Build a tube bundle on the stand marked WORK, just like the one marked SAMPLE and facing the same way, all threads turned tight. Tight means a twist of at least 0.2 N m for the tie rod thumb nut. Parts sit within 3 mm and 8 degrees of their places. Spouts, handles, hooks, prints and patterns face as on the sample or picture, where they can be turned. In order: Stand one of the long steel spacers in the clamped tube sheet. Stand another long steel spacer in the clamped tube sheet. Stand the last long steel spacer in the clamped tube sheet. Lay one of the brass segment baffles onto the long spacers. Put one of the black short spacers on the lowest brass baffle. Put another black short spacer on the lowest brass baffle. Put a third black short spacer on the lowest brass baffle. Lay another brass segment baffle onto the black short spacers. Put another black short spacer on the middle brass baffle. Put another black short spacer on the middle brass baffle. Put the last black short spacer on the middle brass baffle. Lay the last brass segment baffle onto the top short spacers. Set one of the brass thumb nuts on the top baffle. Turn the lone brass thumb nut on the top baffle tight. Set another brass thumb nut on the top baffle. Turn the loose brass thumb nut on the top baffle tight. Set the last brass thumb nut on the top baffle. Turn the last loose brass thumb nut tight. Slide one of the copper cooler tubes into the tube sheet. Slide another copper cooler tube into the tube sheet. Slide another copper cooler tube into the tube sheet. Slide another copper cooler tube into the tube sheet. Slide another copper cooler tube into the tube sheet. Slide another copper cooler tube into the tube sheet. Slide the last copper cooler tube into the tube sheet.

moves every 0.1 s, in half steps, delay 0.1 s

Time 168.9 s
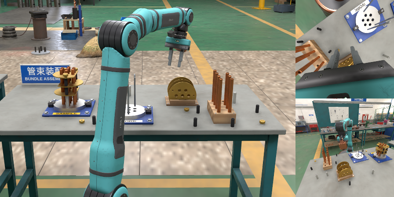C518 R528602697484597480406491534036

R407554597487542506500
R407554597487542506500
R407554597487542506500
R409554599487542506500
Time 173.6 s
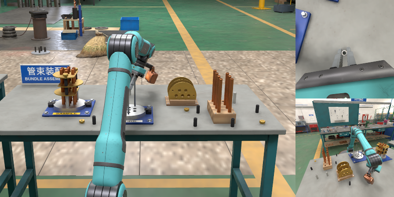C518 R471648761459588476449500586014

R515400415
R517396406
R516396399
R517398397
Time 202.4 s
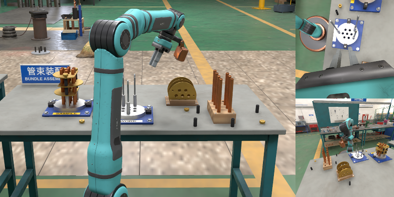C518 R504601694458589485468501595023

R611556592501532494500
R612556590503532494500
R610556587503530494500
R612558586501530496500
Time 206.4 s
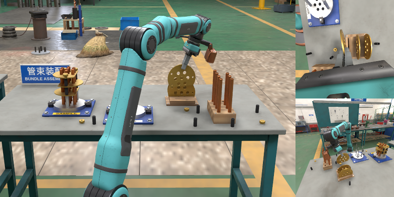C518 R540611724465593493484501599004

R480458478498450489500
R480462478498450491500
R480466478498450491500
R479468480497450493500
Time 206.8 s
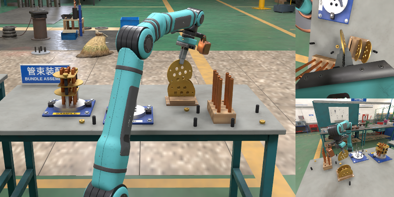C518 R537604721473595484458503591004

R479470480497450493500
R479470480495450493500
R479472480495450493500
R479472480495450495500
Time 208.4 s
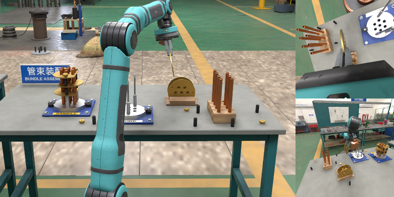C518 R523591709518591462402518498004

R475484479484452497500
R475484479482452497500
R473486479482452497500
R473484479482454497500
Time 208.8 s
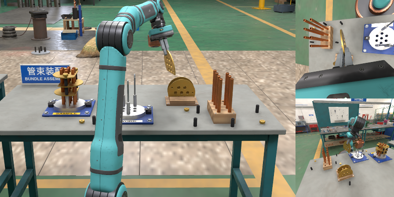C518 R520589706530587460406518471004

R473486479480454496500
R473488481480454496500
R473490481478454496500
R473490481478454496500
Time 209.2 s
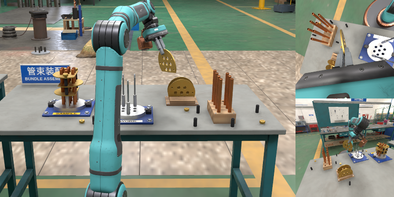C518 R516588703541582460417515446004

R473490481478456496500
R471490480476456496500
R471490480476456496500
R471492482474456495500
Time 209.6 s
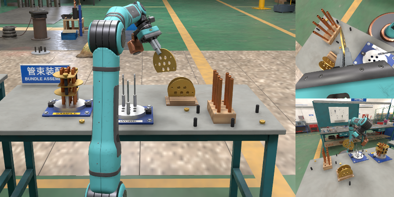C518 R512587700551577462432510428004

R471494482474456495500
R471494482475458493500
R471496482473458493500
R473494483473458493500
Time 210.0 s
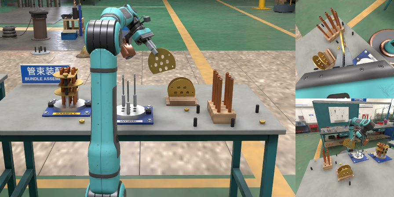C518 R508586698562571466452500412004

R471496482471458493500
R471496482471460493500
R470498484471460491500
R470498484471460491500
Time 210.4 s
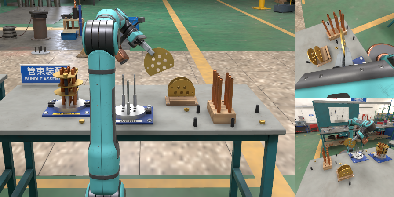C518 R504587696572564472473488404004

R470500484469460490500
R470500484470462488500
R470500484468462488500
R470500486468464488500
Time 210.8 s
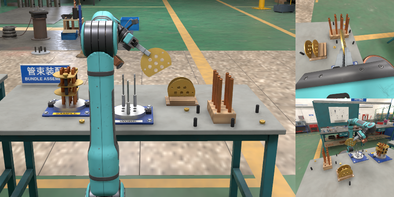C518 R499587693581555480496471404004

R470502486468464486500
R470502486468464486500
R470504486466464484500
R470504486466464484500
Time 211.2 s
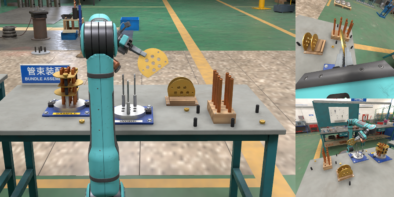C518 R494588692588546488513454412004

R470506486466466484500
R470504488466466484500
R470506488465468481500
R470506488465468479500
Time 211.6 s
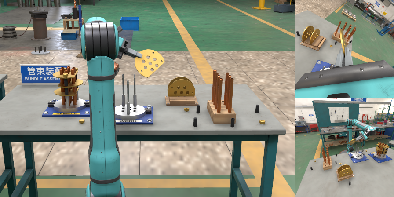C518 R489589690593538498524437426004

R470508488467468478500
R471510491467468478500
R469510490465470477500
R469510490466472475500
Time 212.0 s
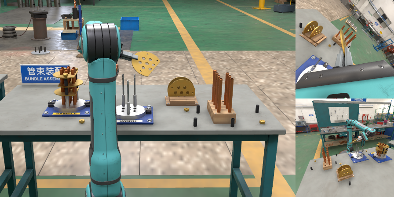C518 R484591689596528509528422444004

R467510490466472475500
R467512490466472473500
R465514490467472472500
R463518489467474472500
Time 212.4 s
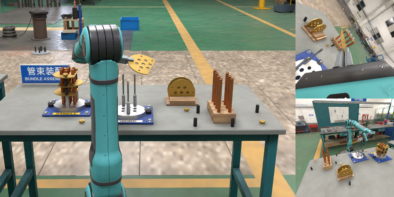C518 R479593687596518520525410465004

R459522490467474470500
R453528489469476470500
R443540488469476468500
R435552486471478470500
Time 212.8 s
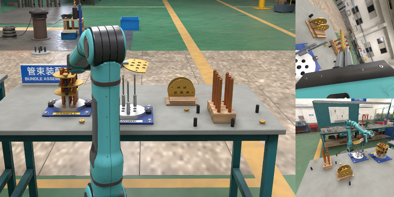C518 R473597686595508532514402485004

R441556489478484478500
R455552492488490486500
R472536495495496493500
hold
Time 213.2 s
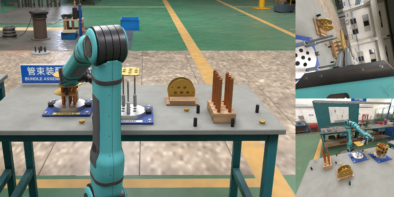C518 R464605685591501540502400499004

hold
hold
R500498498500500498500
hold
hold
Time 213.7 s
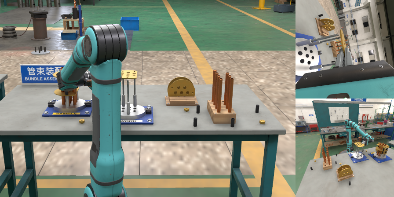C518 R462608684591501541501400500004

hold
R502496498
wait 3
R500498498
R502502498
R502506500
R502510500
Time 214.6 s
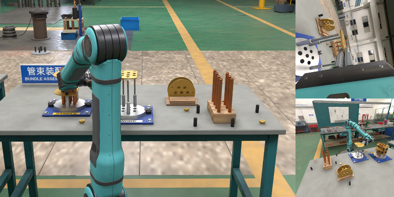C518 R462608684591500541501400500004

R500512500
R500512498
R500512498
R500508498
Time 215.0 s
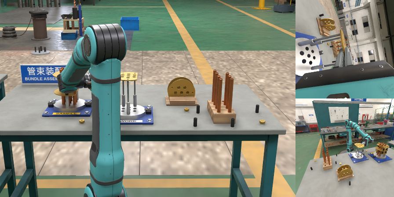C518 R462610685591500541501400500004

R502506498
hold
hold
R500496498500500498500
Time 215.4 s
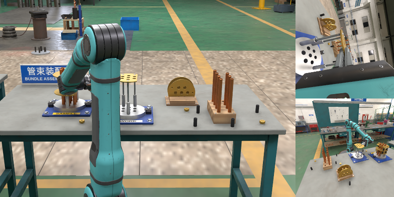C518 R462612685591500541500400500004

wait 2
R500514498
R503536496
R503570496
R503594496
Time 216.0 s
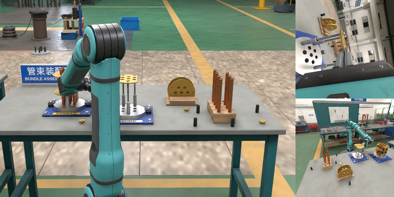C518 R462615685591500541500400500004

R502602498
R500596500
R500572498
R500550498
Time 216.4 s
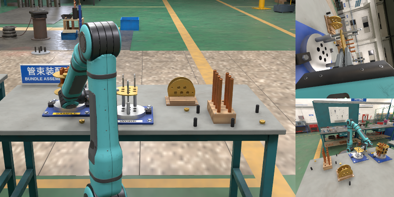C518 R462630685591500541500400500004

hold
R500510498
hold
hold
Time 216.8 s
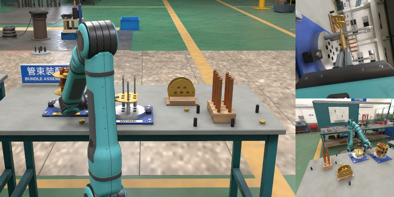C518 R462636685591500541500400500004

hold
R500498498500500502514
hold
hold
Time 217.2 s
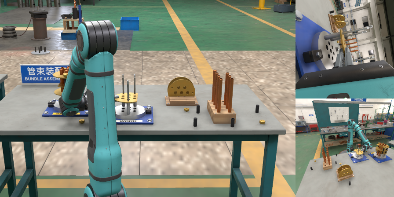C518 R462636685591500541500400500005

hold
R498498498
R483498491
R464498483
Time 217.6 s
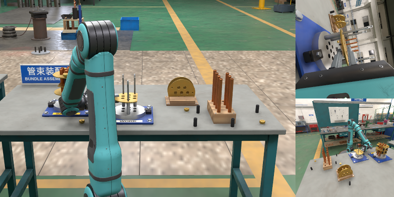C518 R462636685591500541500400500018

R450500473498502510500
R447504468498506522500
R457506468496510534500
R471506472494512542500
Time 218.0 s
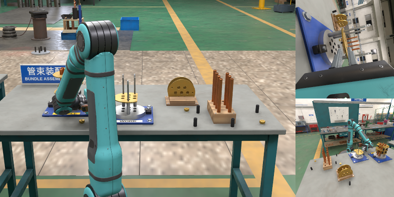C518 R455637681592506539507400501018

R482508476494514546500
R486508477493514548500
R486510479493514548500
R486508479495514548500
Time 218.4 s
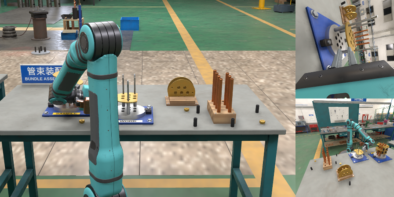C518 R451639677590530532531405502018

R486510479493514548500
R484508479493514548500
R484508479493514550500
R481508480495514550500
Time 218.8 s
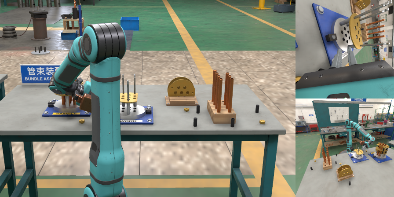C518 R449640674581553524554416502018

R481506480495514550500
R482506478493514548518
R481504480493514548500
R479504480493514548500
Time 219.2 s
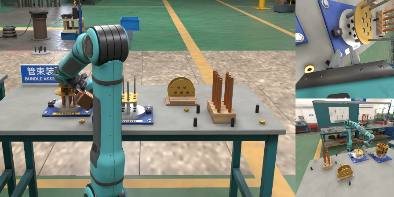C518 R446642671566573516574433499036

R479504480495514548500
R479502480495514548500
R479502480495514548500
R479500480493514550500
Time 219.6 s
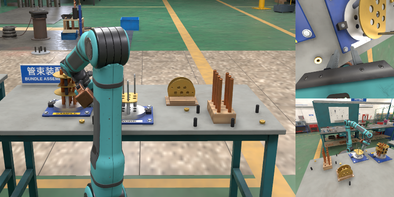C518 R443643668546588509589455495036

R477498480493514550500
R477496480493514548500
R477494480495514548500
R477492480496512546500
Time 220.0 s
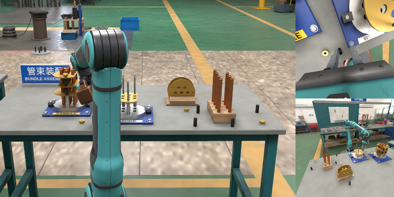C518 R439643665522598503597479489036

R482494478495510538500
R484498479497508526500
R491500484499504516500
hold
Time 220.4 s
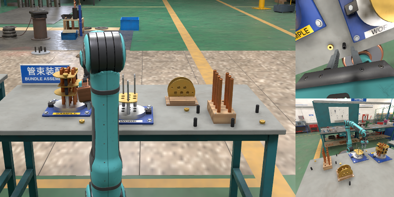C518 R436642662502600500599498483036

R499500494
hold
hold
hold
R500514498
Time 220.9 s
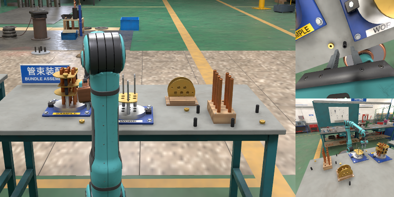C518 R436643661500600500599500483036

R500532498
R500550498
R500556498
R500548498
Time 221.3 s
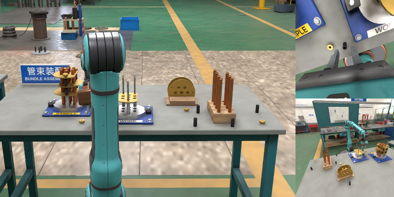C518 R436647661500600500599500483036

R500536498
hold
hold
hold
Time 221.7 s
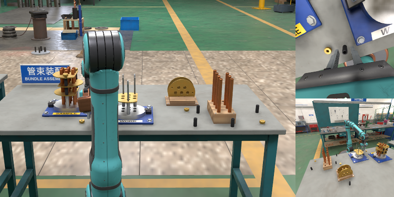C518 R436654661500600500599500483036

R500500498500500500464
hold
hold
hold
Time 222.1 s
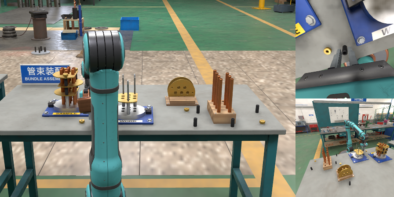C518 R436654661500600500599500483015

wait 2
R502480498
R504458501
R510424510
R521400520
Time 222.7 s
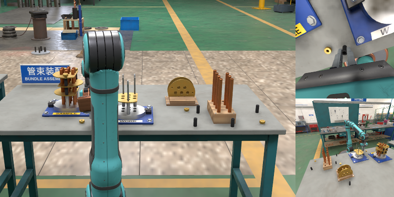C518 R436653661500600500599500483015

R536386535500502500500
R551384546500504500500
R563388556500514500500
R570394562500524498500
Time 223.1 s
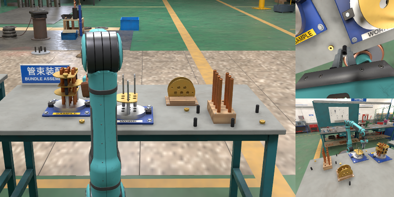C518 R439638664499600500598501483015

R577400567500534498500
R581406570500540498500
R586412573500542498500
R590416573500544498500
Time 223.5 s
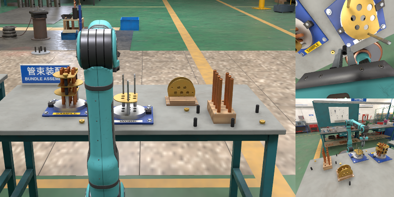C518 R452620676499600500595500467015

R594422576500544498500
R596428576500544498500
R598436575500536498500
R597448571500528500500
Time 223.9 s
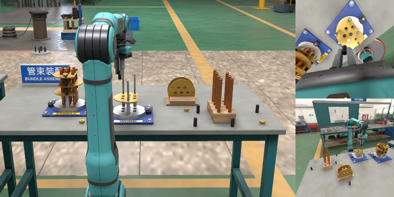C518 R466607688500600500584500446015

R579474555
R556498537
R531508520
hold
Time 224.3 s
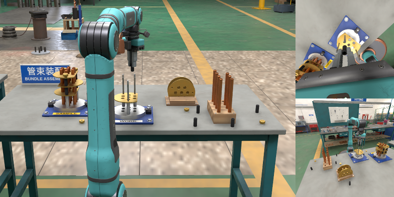C518 R479602698499600499577500436015

hold
hold
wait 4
R497498495
hold
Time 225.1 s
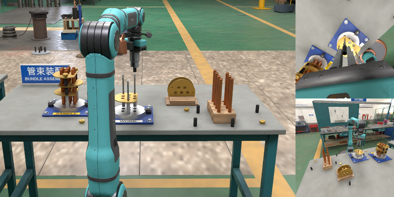C518 R481603699500600500577500436015

hold
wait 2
R498504498
R498510498
R500518498
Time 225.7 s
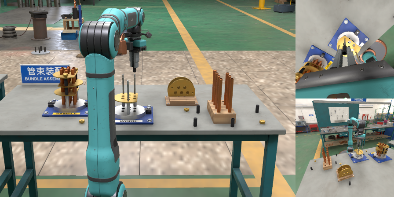C518 R481603699500600500577500436015

R500524498
R498536498502500498500
R499550496
R499572496
